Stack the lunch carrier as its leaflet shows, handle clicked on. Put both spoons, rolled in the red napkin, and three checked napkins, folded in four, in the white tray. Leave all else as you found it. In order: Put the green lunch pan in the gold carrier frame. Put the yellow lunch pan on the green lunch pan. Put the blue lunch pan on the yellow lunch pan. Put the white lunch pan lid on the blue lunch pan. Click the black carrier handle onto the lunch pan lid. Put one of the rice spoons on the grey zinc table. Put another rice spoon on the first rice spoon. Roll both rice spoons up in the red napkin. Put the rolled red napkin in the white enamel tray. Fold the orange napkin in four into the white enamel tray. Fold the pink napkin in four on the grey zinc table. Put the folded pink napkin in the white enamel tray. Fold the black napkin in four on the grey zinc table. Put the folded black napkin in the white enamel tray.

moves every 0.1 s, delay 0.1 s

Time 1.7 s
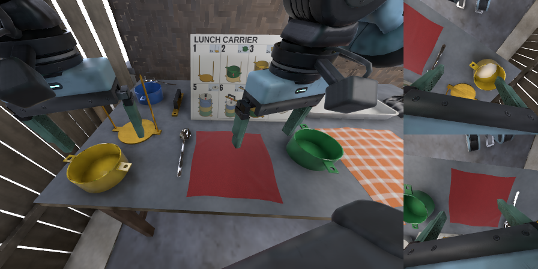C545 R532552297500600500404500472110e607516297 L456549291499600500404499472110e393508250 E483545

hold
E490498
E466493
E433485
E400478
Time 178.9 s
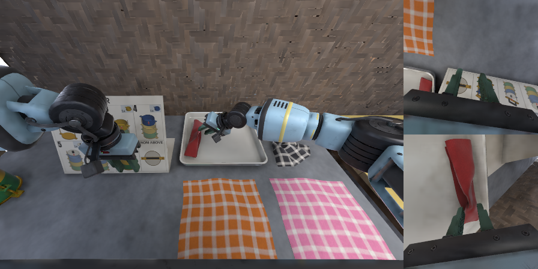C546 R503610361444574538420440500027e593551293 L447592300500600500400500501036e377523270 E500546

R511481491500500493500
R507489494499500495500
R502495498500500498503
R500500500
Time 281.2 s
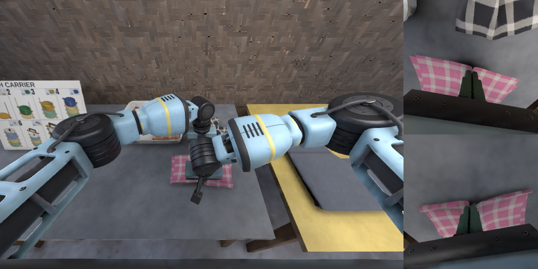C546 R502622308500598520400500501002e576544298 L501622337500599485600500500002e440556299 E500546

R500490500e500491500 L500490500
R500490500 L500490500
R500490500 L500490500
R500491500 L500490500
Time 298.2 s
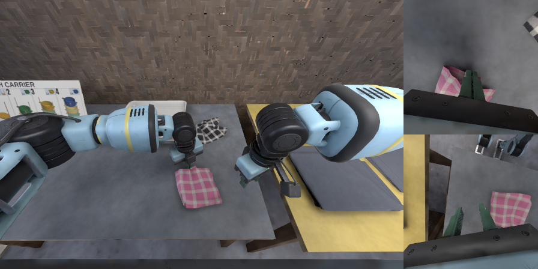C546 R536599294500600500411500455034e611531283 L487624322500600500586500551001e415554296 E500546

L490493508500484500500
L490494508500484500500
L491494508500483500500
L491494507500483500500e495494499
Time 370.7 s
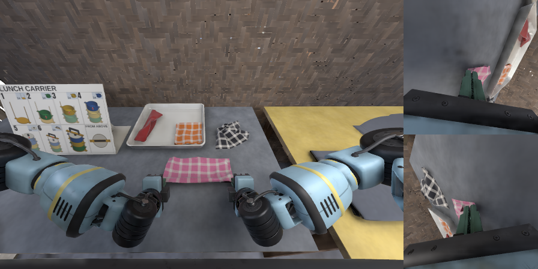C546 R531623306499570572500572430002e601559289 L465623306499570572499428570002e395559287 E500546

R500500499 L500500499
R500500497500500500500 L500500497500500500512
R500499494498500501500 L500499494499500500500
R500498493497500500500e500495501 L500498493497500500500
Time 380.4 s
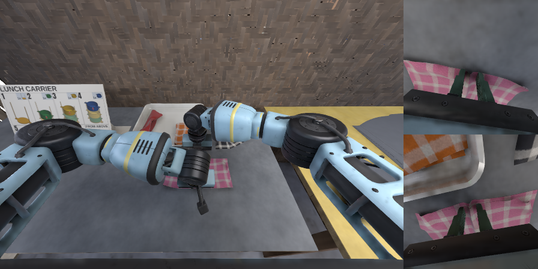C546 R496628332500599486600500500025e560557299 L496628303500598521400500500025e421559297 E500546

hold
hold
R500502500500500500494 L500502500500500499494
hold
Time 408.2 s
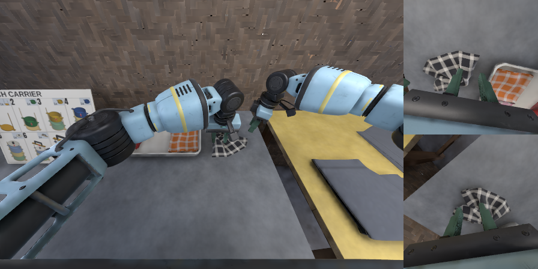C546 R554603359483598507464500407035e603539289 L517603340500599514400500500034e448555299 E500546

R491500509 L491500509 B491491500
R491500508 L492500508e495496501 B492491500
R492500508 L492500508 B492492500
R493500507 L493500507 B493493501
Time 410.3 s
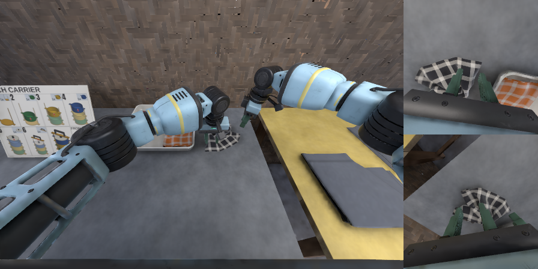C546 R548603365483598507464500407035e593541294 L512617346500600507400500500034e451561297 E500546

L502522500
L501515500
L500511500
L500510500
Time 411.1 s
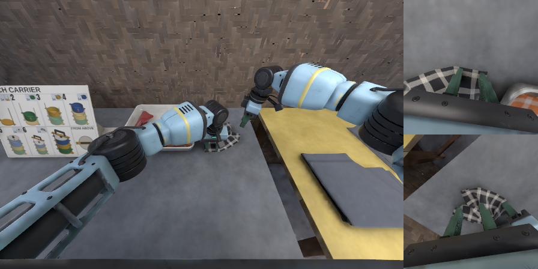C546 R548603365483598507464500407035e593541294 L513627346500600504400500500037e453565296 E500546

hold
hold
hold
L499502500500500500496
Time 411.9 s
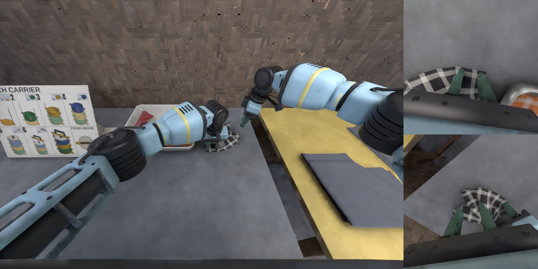C546 R548603365483598507464500407035e593541294 L513627346500600504400500501030e453565296 E500546

hold
hold
hold
L500502500499500500495
hold
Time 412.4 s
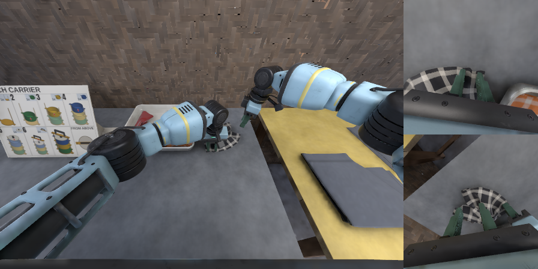C546 R548603365483598507464500407035e593541294 L513627346500600504400500501019e453565296 E500546

hold
hold
L499502500500500500495
hold
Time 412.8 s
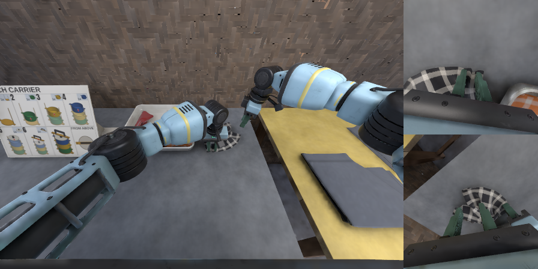C546 R548603365483598507464500407035e593541294 L513627346500600503400500501014e454565296 E500546

hold
hold
L500502501500499500495
hold
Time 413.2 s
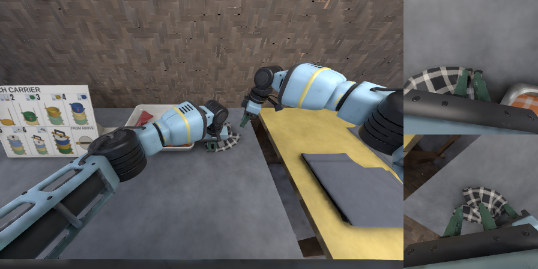C546 R548603365483598507464500407035e593541294 L513627346500600503400500501009e454565296 E500546

hold
L499502500
L499502500500500500497
hold
L499502500500500500505
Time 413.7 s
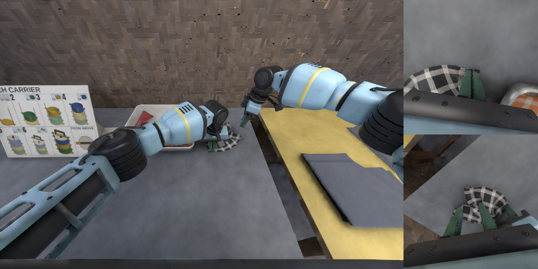C546 R548603365483598507464500407035e593541294 L513627346500600503400500501002e454565296 E500546

hold
L499502500500500500495
hold
hold
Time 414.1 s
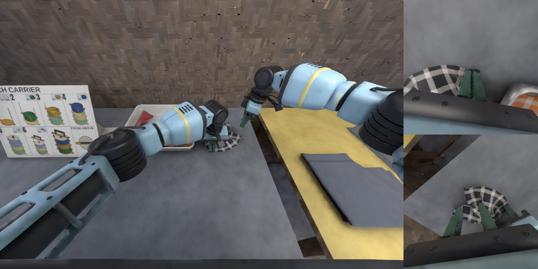C546 R548603365483598507464500407035e593541294 L513627346500600503400500501000e453565296 E500546

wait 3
L499495501
L499488500500500500518
L500487500e497490503
L501491500500500500536
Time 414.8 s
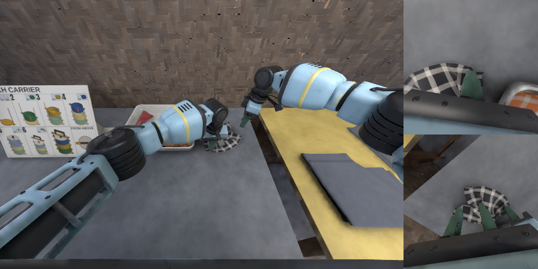C546 R548603365483598507464500407035e593540294 L513624346501600503400500501007e452563296 E500546

L500494500
L500495500
L500496500
hold
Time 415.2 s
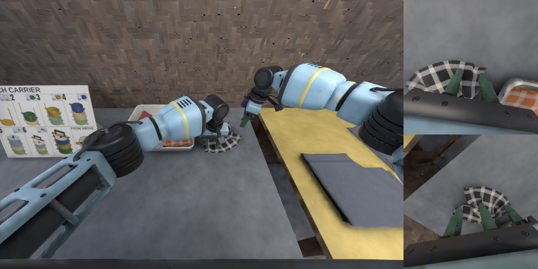C546 R548603365483598507464500407035e593541294 L513622346500600503400500501036e452562297 E500546

L500500500
hold
L500501500500500500497
L498503498499500500497
L497506497498500500500
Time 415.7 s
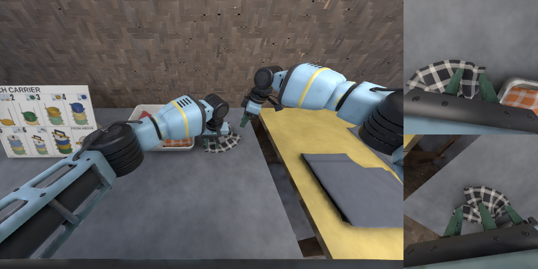C546 R548603365483598507464500407035e593541294 L513622346500600503400500501033e452562297 E500546

L496507496498500500500
L496507496498500500500
L497508498
L499508499
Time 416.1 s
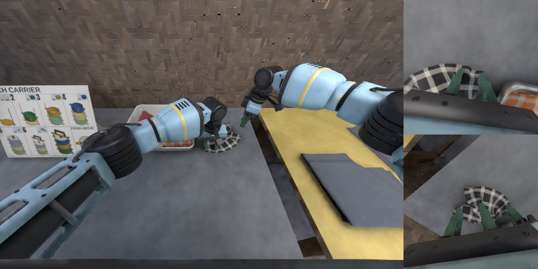C546 R548603365483598507464500407035e593541294 L511625345500600500400500501033e451564296 E500546

L500508500
L500507500
L500505500
hold
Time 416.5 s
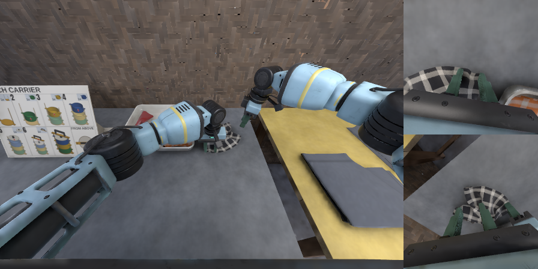C546 R548603366483598507464500407035e593541294 L511628345500600500400500501033e451565296 E500546

hold
L500502500500500500493
hold
hold
hold
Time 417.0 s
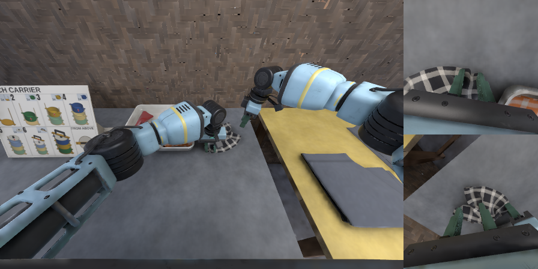C546 R548603365483598507464500407035e593541294 L511628345500600501400500501026e451565296 E500546

L500502500499499500496
hold
L500502500500500500500
hold
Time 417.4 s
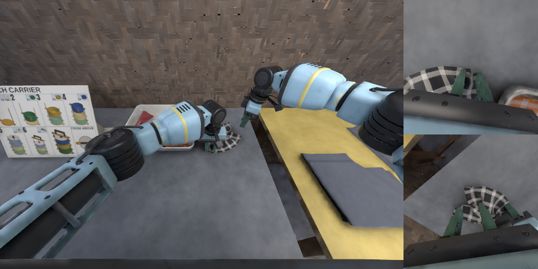C546 R548603365483598507464500407035e593541294 L511628345500600500400500500022e452565296 E500546

L500502500500500500495
hold
hold
hold
L499502500500500500495
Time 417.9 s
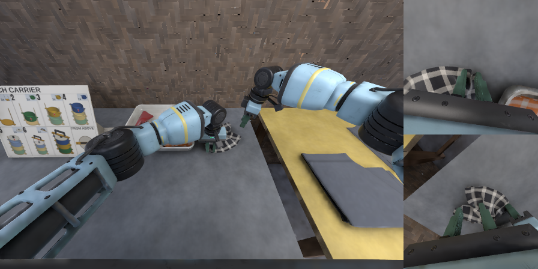C546 R548603365483598507464500407035e593541294 L511628345500600500400500501017e452565296 E500546

hold
hold
hold
L500502501500500500496
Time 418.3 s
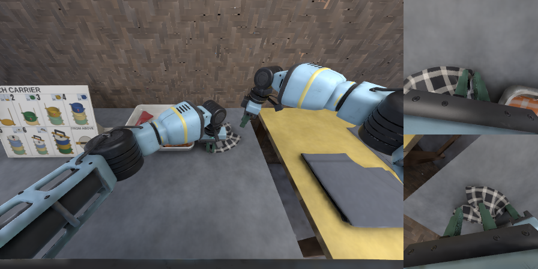C546 R548603365483598507464500407035e593541294 L511628345500600500400500501013e451565296 E500546

hold
hold
hold
L499502500500500500497
hold
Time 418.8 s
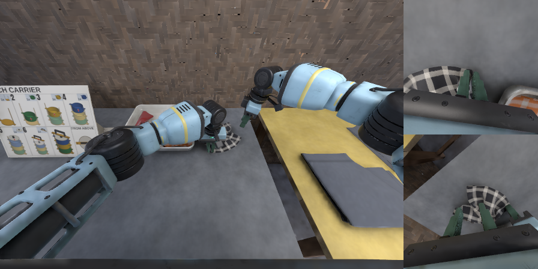C546 R548603365483598507464500407035e593541294 L511628345500600500400500501002e452565296 E500546

L500502500500500500505
hold
L500502500500499500495
hold
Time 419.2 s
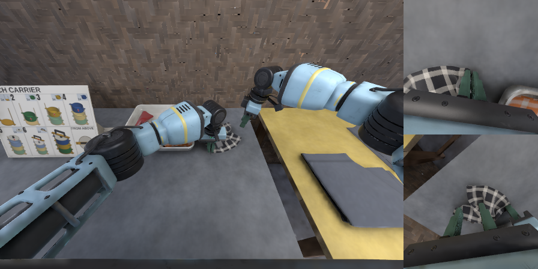C546 R548603365483598507464500407035e593541294 L511628345500600500400500501004e452565296 E500546

hold
hold
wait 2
L498499498
L496496496
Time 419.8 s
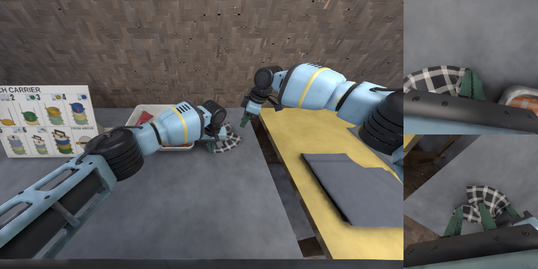C546 R548603365483598507464500407035e593541294 L511627344500600500400500500002e451565296 E500546

L496493496
L496492495
L494495492
L493498489499498500500
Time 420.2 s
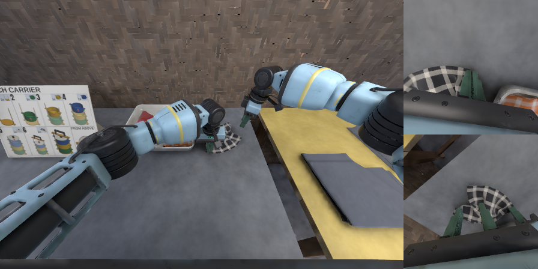C546 R548603365483598507464500407035e593541294 L509625342500600501400500500002e446565297 E500546

L492500487
L493500486500498500500
L492500486500497500500
L492500487
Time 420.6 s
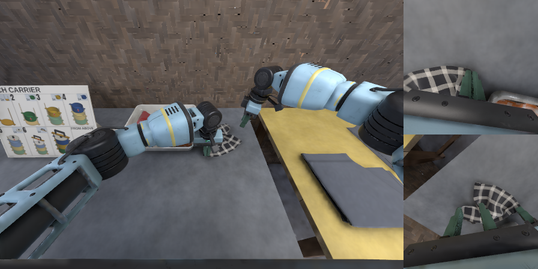C546 R548603365483598507464500407035e593541294 L506625336500600500400500496002e439567297 E500546

L492500487500498500500e486499501
L493500487500497500500
L492499487
L492500486499498500500
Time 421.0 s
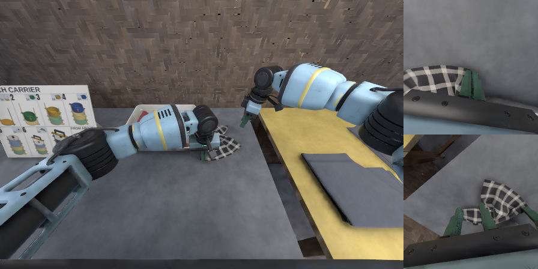C546 R548603365483598507464500407035e593541294 L502624330500600501400500493002e433567297 E500546

L492500487499497500500
L493500487500497500500
L492500487500498500500
L492500486500498500500
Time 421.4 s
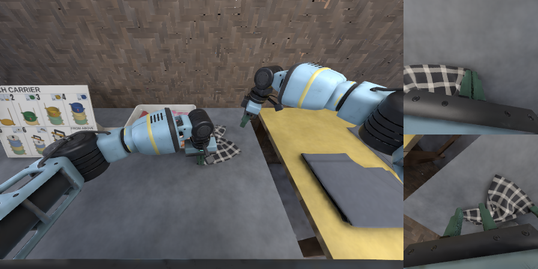C546 R548603365483598507464500407035e593541294 L499624324501600500401501490002e427568296 E500546

L492500487500497500500
L493500488
L496500492499499501500
hold
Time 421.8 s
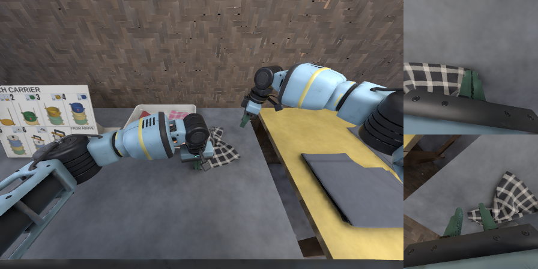C546 R548603365483598507464500407035e593541294 L496624320500600500401500487002e423569295 E500546

hold
hold
R497502491499505499500 L500500500501498497500
R493503482498511498500 L501500500501497494500
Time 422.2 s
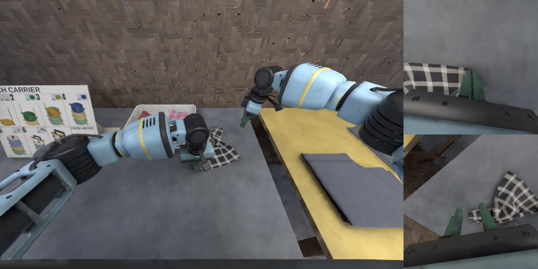C546 R547604364484599506462500408035e594540293 L496624320501600500401501486002e423570295 E500546

R492503478498513497500 L501500500501497493500
R492503478498513497500 L502500501502497493500
R492505477498513497500 L502500501502496493500
R492504478498512497500 L501500501501496494500
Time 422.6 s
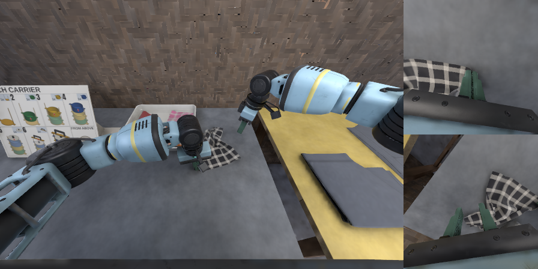C546 R544605355490599507444500417035e598538292 L497624320511599503403512481002e418572293 E500546

R492503478498512497500e503493498 L501499500501497494500
R492503478497513497500e500491499 L502500501501497493500
R492504478497513498500 L502500500501497493500
R492505478497512498500 L501500501502497494500
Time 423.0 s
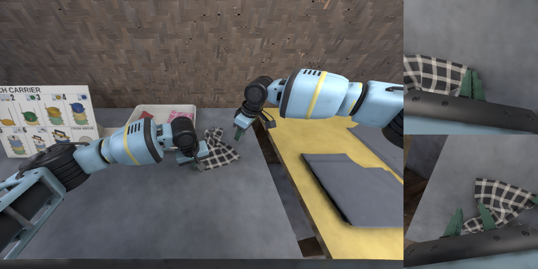C546 R540607347494600505432500427035e598536291 L498624320519598505405520477002e415574292 E500546

R492508480498512498500 L502500501502496495500
R492511483498511498500 L503500500501496495500
R492514484498510498500 L503500501501496495500
R492514484498510499500 L502499502502496495500
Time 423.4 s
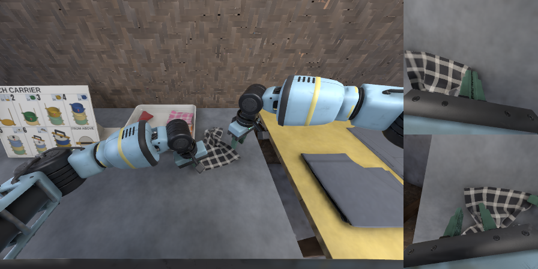C546 R537611338498600503419500442035e598536291 L499624320527596508408529472002e411576289 E500546

R492513484498510499500 L503499501502496495500
R493512485498509499500 L503500500501497496500
R495508491498505499500e496501502 L501500500501498498500
R499504497499502500500e498498501 L500500501500499499500e498498501
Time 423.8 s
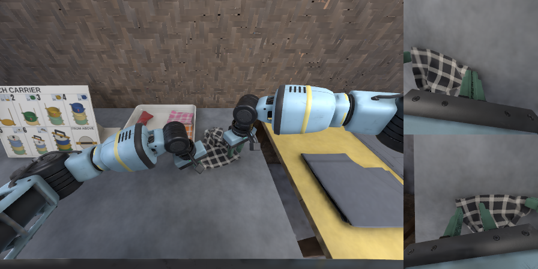C546 R534616332500600500412500452035e596538292 L500624320532594512411534469002e410578288 E500546

R500500500
hold
hold
hold
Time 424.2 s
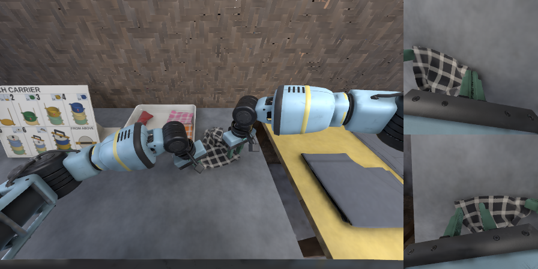C546 R534616332500600500412500452035e596537292 L500624321532594511412534468002e410577288 E500546

hold
R499500501
hold
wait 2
R500507500
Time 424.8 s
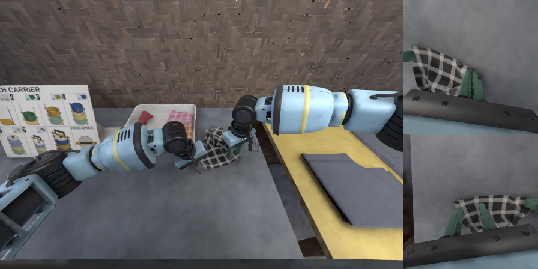C546 R533616332500600500412500452035e596537292 L500624321532594511412534468002e410577288 E500546

R500515500
R500518500
R499517501
R499513501
